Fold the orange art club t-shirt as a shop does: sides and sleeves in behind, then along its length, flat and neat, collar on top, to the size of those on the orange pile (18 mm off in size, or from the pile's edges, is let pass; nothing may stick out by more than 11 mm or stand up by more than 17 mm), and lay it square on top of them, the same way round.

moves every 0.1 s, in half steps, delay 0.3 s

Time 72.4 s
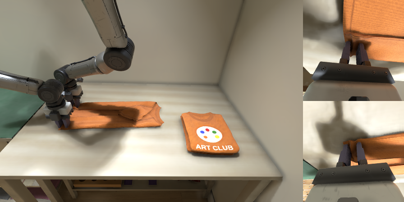C535 R402629419500600500600500506016e472548395 L404629383500600500600500505016e331548375

R506506500500500500497 L506504500499500498495
hold
R506506498
hold
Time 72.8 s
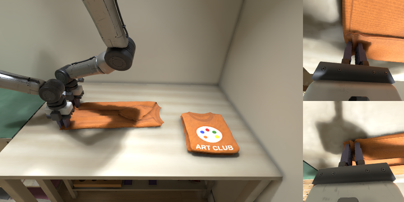C535 R403630420500600500600500506012e472548395 L405629383499600500600501505013e332548375

R506506498499500498497 L502506499500500500496
L502504499500500500504
L500504500500500500504
L499506498
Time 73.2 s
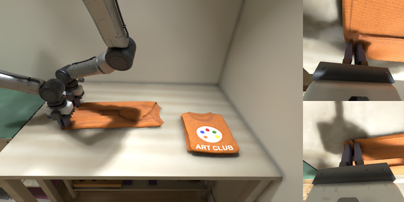C535 R403629420499600500600501506006e473548395 L406629383500600500600500505010e332549375

L499506498500500500490
hold
hold
hold
hold
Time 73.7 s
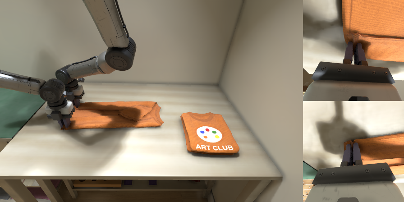C535 R403629420500600500600500506005e473548395 L406629383501600500600499505007e332549375

hold
hold
hold
hold
L499506498
hold
hold
hold
hold
hold
L499504498
hold
L499506498
hold
hold
hold
hold
hold
L499504498
hold
hold
L499506498
hold
hold
hold
hold
hold
hold
hold
hold
L499504498
hold
L499506498
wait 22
R504502499 L499502498
R504496499 L501496498501500502500
R504488499 L502488499
R504480499501502502500 L504480499
R504474501 L504476499501498502500
R504472501 L504472499
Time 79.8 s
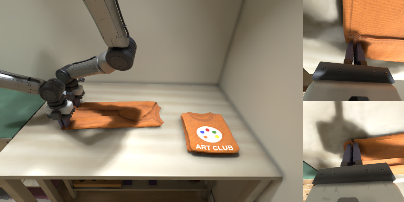C535 R404629419500600500600500506004e474548395 L406628383500600500600500505007e332548374

R505472503 L504472501499500502500
R505472503501500502500 L504474501499500502500
R508474500 L508476500
R510474499501500502500 L510476499501500504500
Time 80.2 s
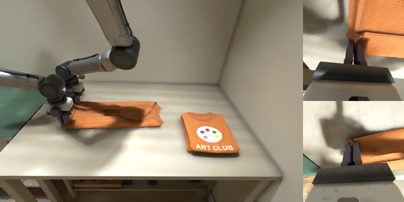C535 R405623419499600500600501505004e478546396 L407623383499600500600501506007e331547373

R513474501499500504500 L513474501
R517472501 L517472501499500504500
R519472501499500504500 L519470501499500504500
R519472501 L521472500499500504500e520502498
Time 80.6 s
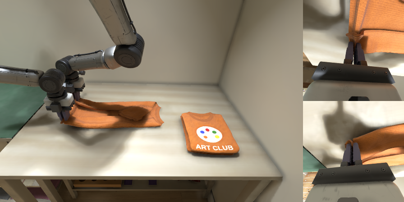C535 R407617420497600500600503505004e483544396 L408617383497600500600503506007e333547371

R520474503501500504500 L519474501499498504500e521504500
R517474501499500504500 L520474503499498504500
R516478499499500504500 L517478501
R515482502 L515482502501500502500
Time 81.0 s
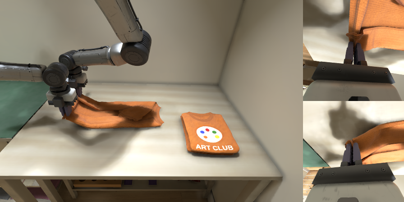C535 R411610420495600500600505505004e489542396 L413611383494600500600506506007e337547370

R509488502 L511488501501500504500
R506492500 L506492500
L502496499
R500500500501500502500
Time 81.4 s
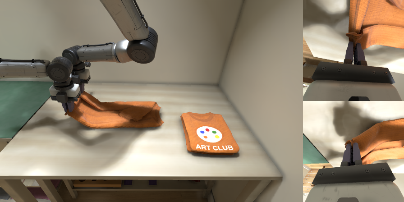C535 R414606420492600500600508505004e493540395 L416606384492600500599508506007e340547369

hold
hold
hold
hold
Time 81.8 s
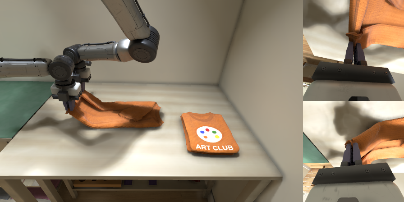C535 R415605420491600500599509505004e494540395 L417605384491600500599509506007e342547369

hold
B501499500
B505493500
B511481500
B517468500
B523458500
B527452500
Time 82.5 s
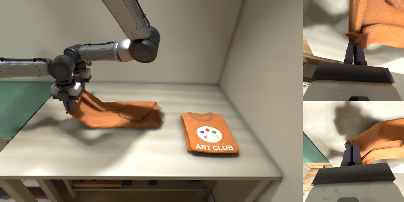C535 R417605420491600500599509506004e498540395 L418605384491600500599509506007e346547369

B529449500
B529449500
B526453499
B522461499
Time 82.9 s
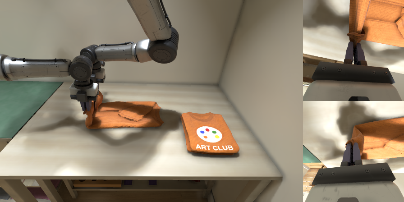C535 R436605420491600500599509505004e515540395 L437605384491600500599509506007e362547369

B517471500
B510483500
hold
hold
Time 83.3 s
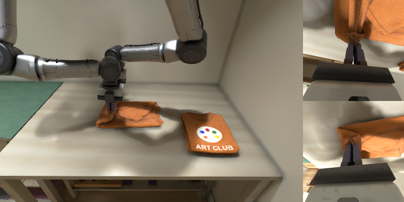C535 R460605421491600500600508505004e539540396 L462605384491600500599509506007e386547370

hold
hold
hold
hold
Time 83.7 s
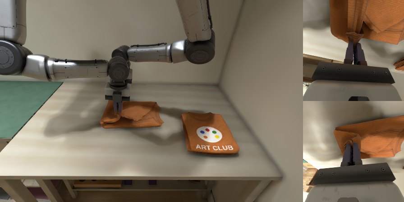C535 R464605421491600500599509505004e544540396 L466605385491600500599509506007e391547370

hold
B503495500
B509483500
B517469500
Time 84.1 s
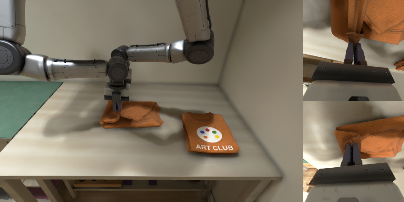C535 R464605421491600500599509505004e544540396 L466605385491600500599509506007e391547370

B523460500
B524458500
B521463500
B514475500
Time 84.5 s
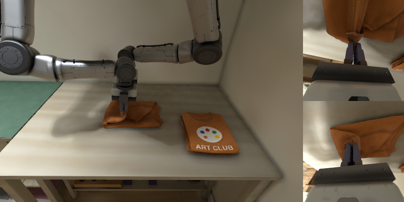C535 R478605421492600500600508505004e557540396 L480605385491600500599509506007e404547370

B506490500
hold
hold
hold
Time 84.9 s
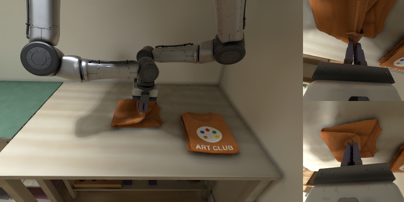C535 R492605421491600500600508505004e571539396 L494605385491600500599509506007e418547370

hold
hold
hold
hold
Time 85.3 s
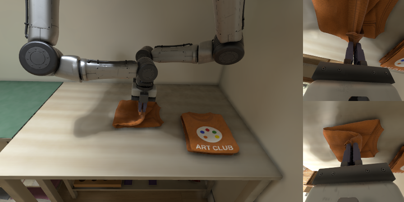C535 R491605421491600500599509505004e570540396 L492605385491600500599509506007e417547370

hold
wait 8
Le494510523
Le488524553
Le489532572
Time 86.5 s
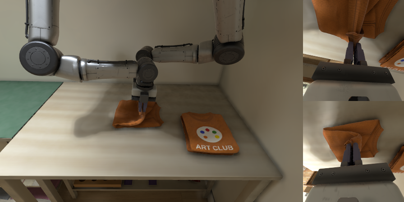C535 R491605421491600500599509505004e570540396 L492605385491600500599509506007e417547370

Le493530577
Le499526575
Le503522576
Le507518575
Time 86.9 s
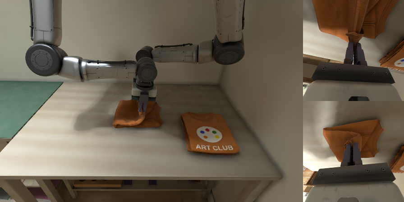C535 R491605421491600500599509505004e570540396 L492605385491600501599509506007e415553384

R502502501 L502502501e509510554
R505504503501500502500 L505504503499500502500e510504522
R509508504499500504500 L509508504499500504500
R516512506499500504500 L516512506499500504500
